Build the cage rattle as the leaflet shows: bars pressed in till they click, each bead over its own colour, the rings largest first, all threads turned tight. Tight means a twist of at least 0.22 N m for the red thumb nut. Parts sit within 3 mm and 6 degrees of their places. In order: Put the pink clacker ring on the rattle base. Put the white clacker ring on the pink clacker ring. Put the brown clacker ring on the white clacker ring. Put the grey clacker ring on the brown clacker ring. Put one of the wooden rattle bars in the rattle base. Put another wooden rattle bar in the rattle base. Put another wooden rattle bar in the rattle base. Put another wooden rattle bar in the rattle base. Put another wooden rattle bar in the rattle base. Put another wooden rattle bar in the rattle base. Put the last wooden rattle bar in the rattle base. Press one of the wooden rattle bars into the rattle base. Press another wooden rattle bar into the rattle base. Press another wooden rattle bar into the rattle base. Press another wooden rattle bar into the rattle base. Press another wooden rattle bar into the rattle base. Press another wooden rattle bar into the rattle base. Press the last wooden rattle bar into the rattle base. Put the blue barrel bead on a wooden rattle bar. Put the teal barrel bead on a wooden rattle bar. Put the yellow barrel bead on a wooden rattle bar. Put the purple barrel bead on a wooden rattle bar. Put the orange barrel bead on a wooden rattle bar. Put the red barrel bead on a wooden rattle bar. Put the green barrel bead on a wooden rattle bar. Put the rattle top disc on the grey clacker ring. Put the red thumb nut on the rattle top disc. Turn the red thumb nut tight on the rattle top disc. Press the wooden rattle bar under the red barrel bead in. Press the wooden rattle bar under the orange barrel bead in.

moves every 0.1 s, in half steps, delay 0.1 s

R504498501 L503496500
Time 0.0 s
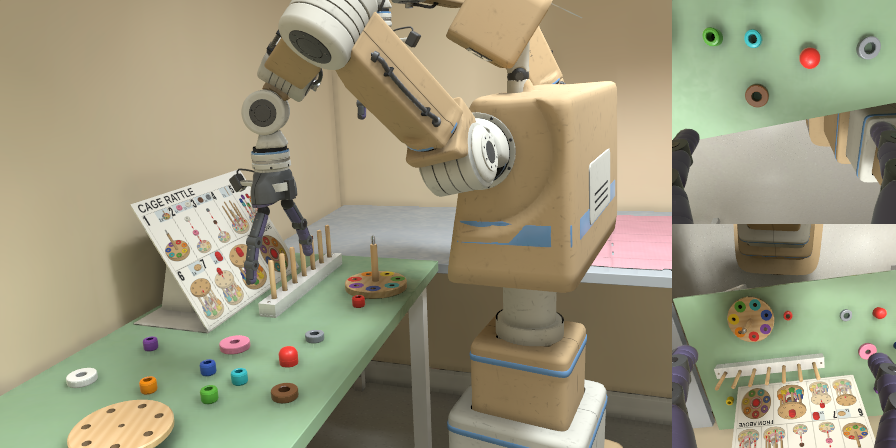C514 R521518551500600500447500415126t500426646i500574647e585468574 L473570481500600500553500585126t500575646i500426647e501483435

hold
L501496496501496501500
L499494490504490501500
L497494483507484502500e512508475
L496494476510478499500e517512466
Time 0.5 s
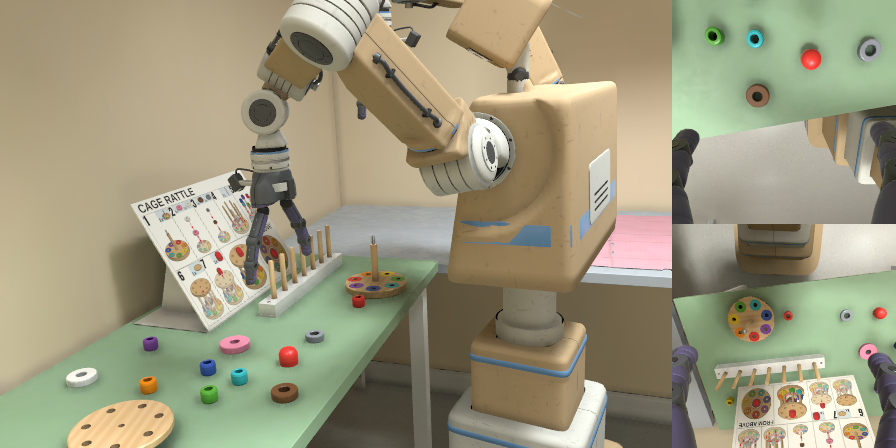C514 R521518551501600500447500415126t500426646i500574647e585468574 L473570479500600502549498587126t500575646i500426647e502484431

L496494473513474499500e520520458
L496496470516470499500e522528448
L499500470518466496500e523536444
L503506475521466493500e522546442
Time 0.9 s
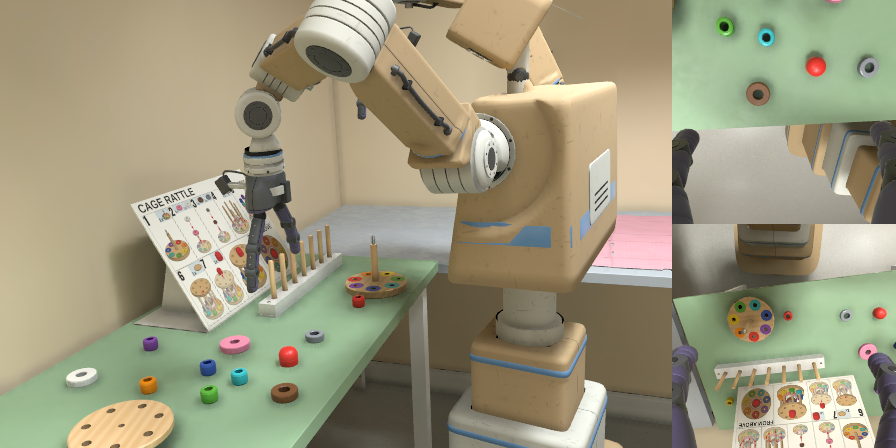C514 R521518551501600500447500415126t500426646i500574647e585468574 L471569474499599513531488594126t500575646i500426647e507490421

L507514482526466489500e521560441
L510520493528468486500e515568446
L514524509529470483500e508576453
L517526523529474481500e498580463
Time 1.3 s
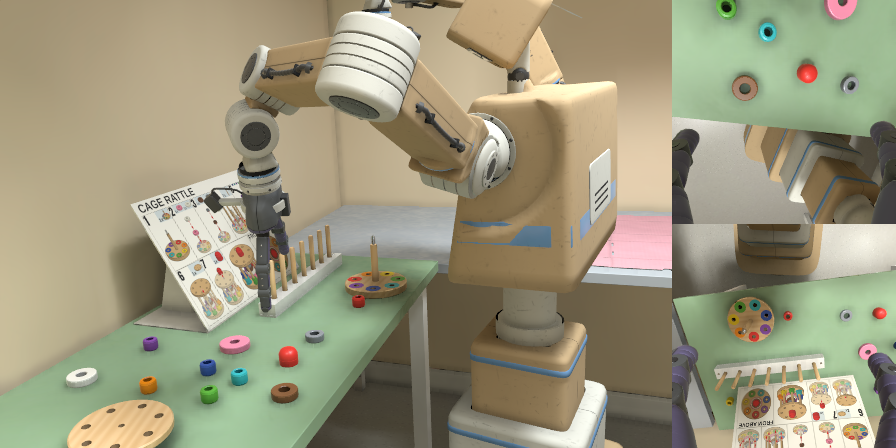C514 R521518551501600500447500415126t500426646i500574647e584469574 L472573471503595532506468594126t500575646i500426647e511504409

L518528538529480478500e488588470
L520526553529488478500e478584488
L525522563524494476500e467582501
L527516571520500478500e457574514
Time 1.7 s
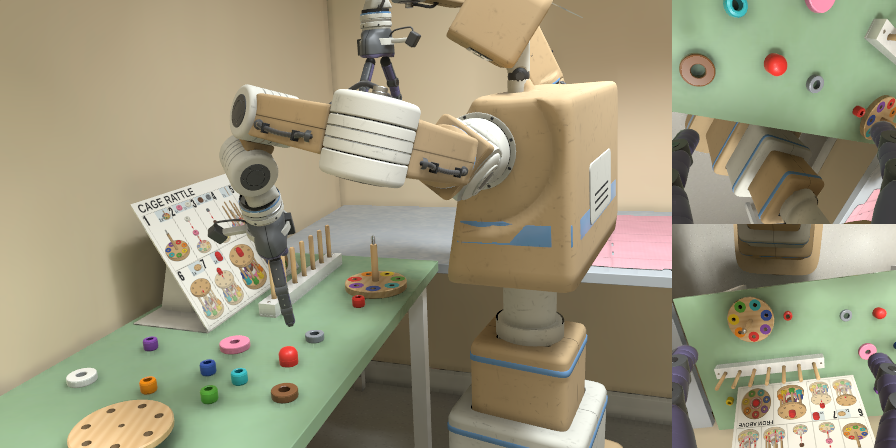C514 R521518551501600500447500415126t500426646i500574647e585468574 L476579481512584552487449585126t500575646i500426647e507522406

L529512575516506479500e452560525
L530504577513510482500e447548535
Re494504497 L532500573507512485500e447536540
L530498565502512487500e448522545
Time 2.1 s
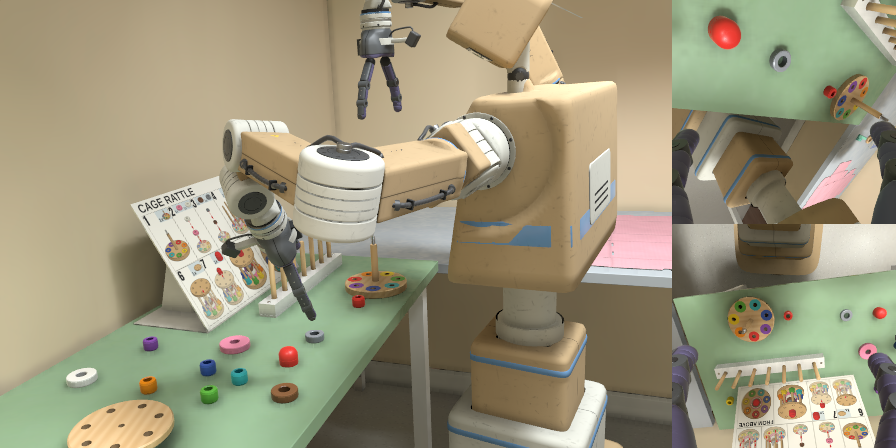C514 R521518551501600500447500415126t500426646i500574647e585468574 L482582496527576560483443580126t500575646i500426647e496533412

L526494558497514491500e450508549
L526494550494514494500e454498547
L521494538492512497500e461486543
L518494530492510500500e470482538
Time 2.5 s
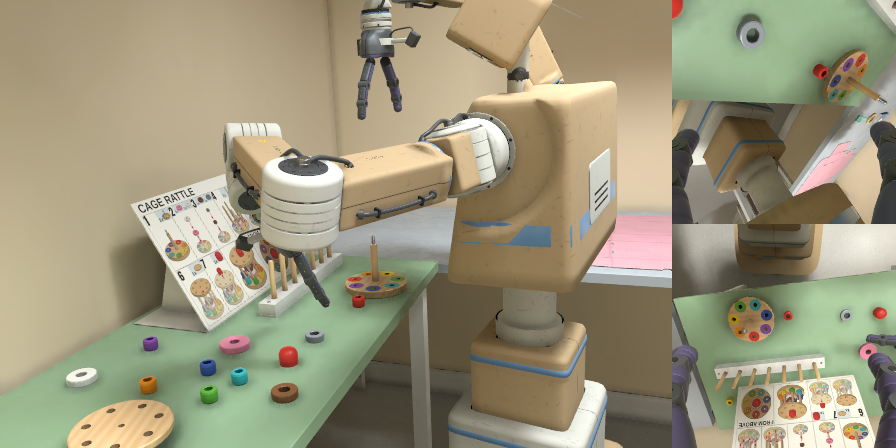C514 R521518551501600500447500415126t500426646i500574647e585468574 L487581507537575555487446583126t500575646i500426647e486532422

L514494523492508500500e474484534
L513494516491508503500e478486529
L508496511493506501500e484486524
L506496506496504501500e491490514
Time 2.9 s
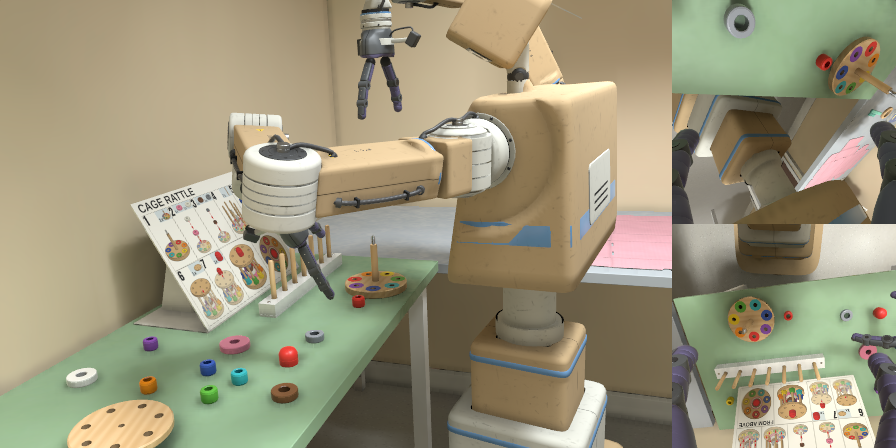C514 R521518551501600500447500415126t500426646i500574647e585468574 L489581511539579547493451587126t500575646i500426647e482529428

Le497492503
L504496501499500501500
hold
hold
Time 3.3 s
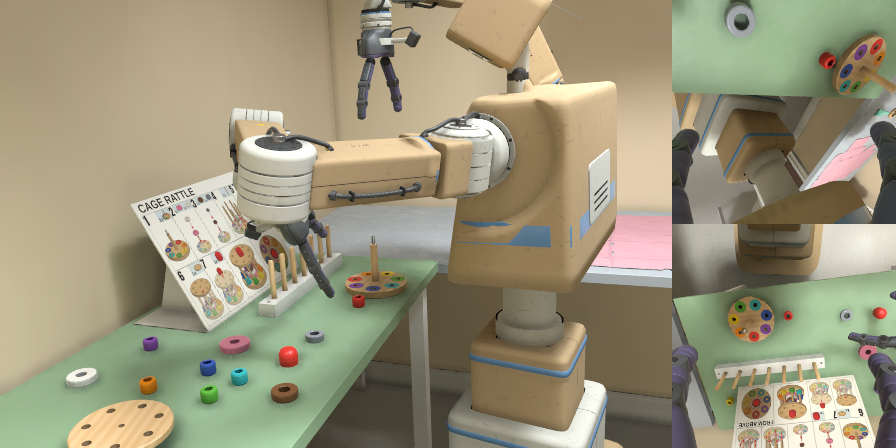C514 R521518551501600500447500415126t500426646i500574647e585469574 L490581512540580546494453588126t500575646i500426647e482528429

L503498500
hold
hold
L506496500
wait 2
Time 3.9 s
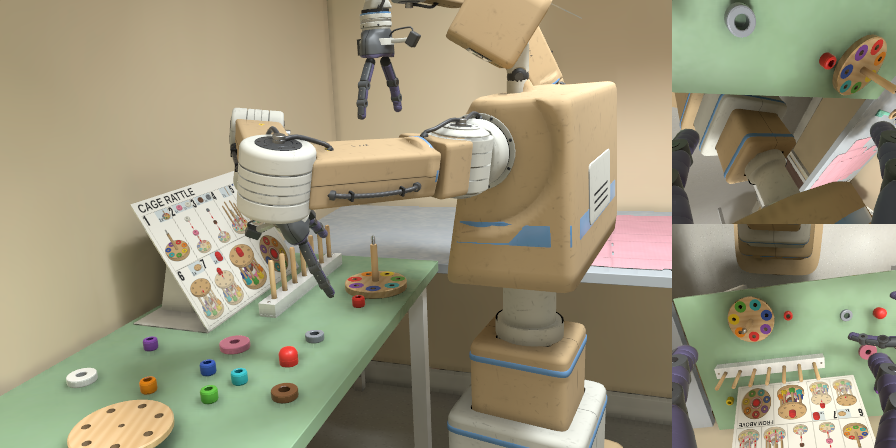C514 R521518551501600500447500415126t500426646i500574647e585469574 L490581512540580546494453588126t500575646i500426647e482528429

L504496501
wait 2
B500503508
B501508525
B502514542
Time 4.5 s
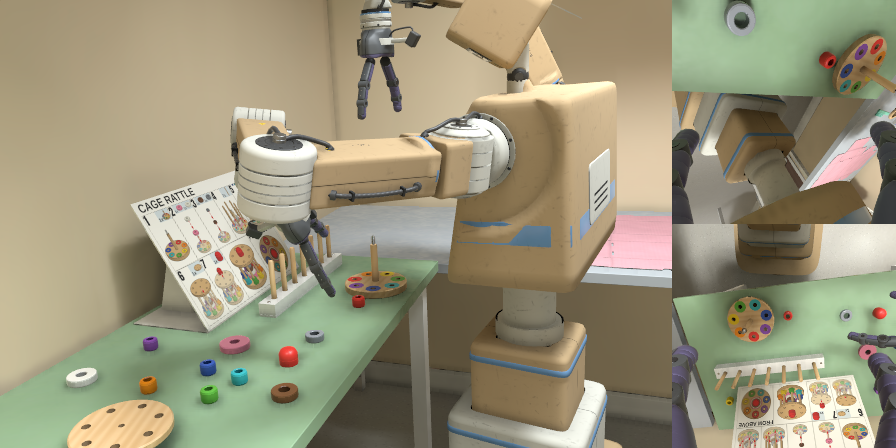C514 R520518550500600500448500414126t500426646i500574647e582469573 L490580510539580546492453588126t500575646i500426647e484528424

B502517551
B502516549
B502513539
B501507520
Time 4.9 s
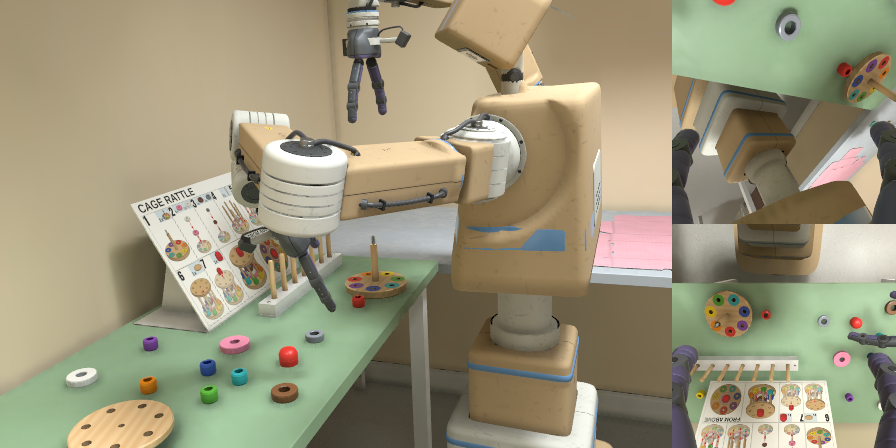C514 R513518534501600500460501408126t500426646i500574647e572469567 L488581491532580551480453586126t500575646i500426647e494528407

hold
hold
hold
hold
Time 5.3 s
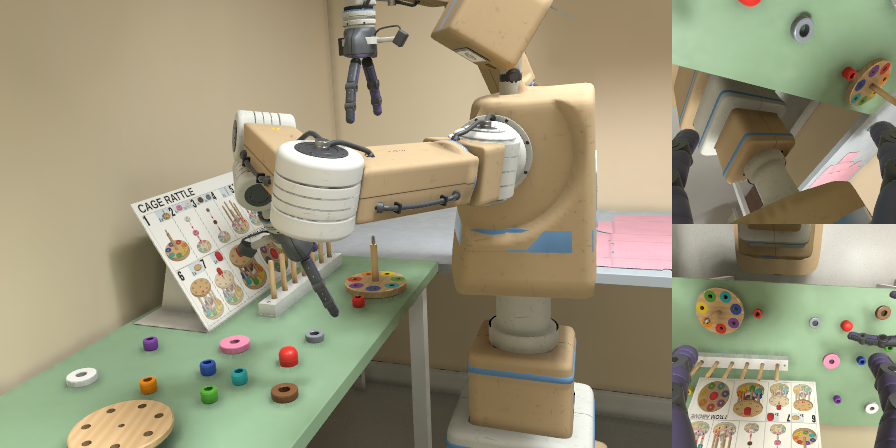C514 R512518534500600500462500407126t500426646i500574647e571468566 L489580489531580552479453586126t500575646i500426647e495528406

hold
hold
hold
L489486486481496510500t500496500i500505500
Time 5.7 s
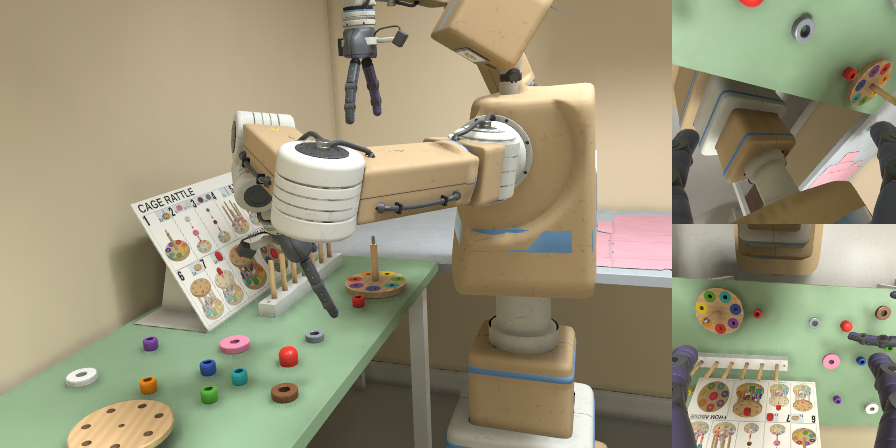C514 R512518533501600500462500407126t500426646i500574647e571469566 L489580489531580552479453586126t500575646i500426647e495528405

L472476469462494521500t500488500i500512500e478446535
L460468456447490529500t500488500i500512500e478410552
L453464448437488533500t500490500i500511500e489374566
L455464448439488532500t500493500i500511500e503368572
